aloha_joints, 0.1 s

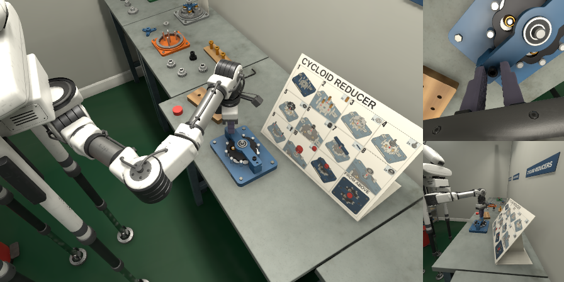R joints 71 93 -81 107 96 -98 -115, 697 -138 83, 0 0 -100, -46 -89 0, 19. Torso joints 596. Base. Camera 411 -754 846, 21 60 -77, 90 -42 -9
[1.231, 1.630, -1.409, 1.873, 1.676, -1.707, -2.006, 0.18, 0.596, 0.000, 0.000, 0.000]

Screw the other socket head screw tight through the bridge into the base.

[1.226, 1.612, -1.396, 1.872, 1.662, -1.725, -2.486, 0.00, 0.596, 0.000, 0.000, 0.000]
